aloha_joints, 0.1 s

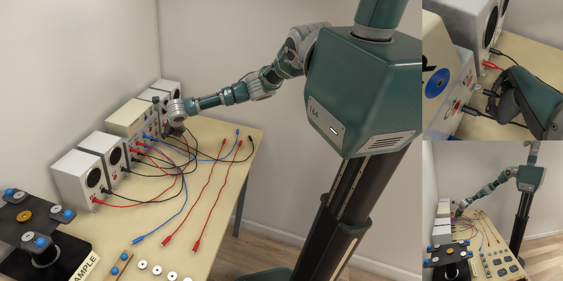R joints -7 48 -2 78 16 -71 139, 389 -576 26, 45 -5 -89, -56 -79 -24, 2, tips 17 34 107, 19 57 108, 7 45 63, -10 43 57, -22 42 51. Torso joints 875. Base. Camera 475 440 776, -22 -77 -60, -97 25 4
[-0.126, 0.833, -0.043, 1.367, 0.287, -1.235, 2.421, 0.02, 0.017, 0.034, 0.107, 0.019, 0.057, 0.108, 0.007, 0.045, 0.063, -0.010, 0.043, 0.057, -0.022, 0.042, 0.051, 0.875, 0.000, 0.000, 0.000]

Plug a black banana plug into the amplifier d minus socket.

[-0.081, 0.826, -0.053, 1.328, 0.293, -1.246, 2.407, 0.00, 0.018, 0.038, 0.105, 0.019, 0.053, 0.105, 0.007, 0.045, 0.063, -0.010, 0.043, 0.057, -0.022, 0.042, 0.051, 0.875, 0.000, 0.000, 0.000]
